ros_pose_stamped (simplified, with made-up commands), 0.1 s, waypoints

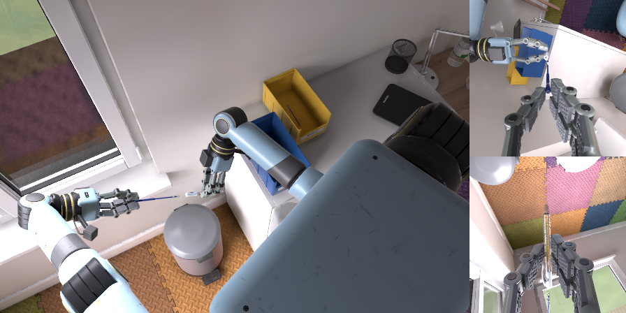R 408 -104 129, -8 53 -84, -91 31 28, 8. L 500 57 213, -39 -79 -47, -6 53 -85, 6. Camera 33 167 1171, 33 -34 -88, -74 -68 -2
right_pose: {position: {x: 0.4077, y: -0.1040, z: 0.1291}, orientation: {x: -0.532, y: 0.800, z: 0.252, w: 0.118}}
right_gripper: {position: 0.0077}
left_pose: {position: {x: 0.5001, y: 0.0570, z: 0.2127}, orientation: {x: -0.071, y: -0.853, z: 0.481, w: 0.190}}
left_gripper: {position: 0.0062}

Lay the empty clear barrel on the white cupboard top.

right_pose: {position: {x: 0.3468, y: -0.1671, z: 0.1303}, orientation: {x: -0.478, y: 0.822, z: 0.303, w: 0.066}}
right_gripper: {position: 0.0000}
left_pose: {position: {x: 0.4995, y: 0.0561, z: 0.2126}, orientation: {x: -0.072, y: -0.854, z: 0.480, w: 0.188}}
left_gripper: {position: 0.0000}
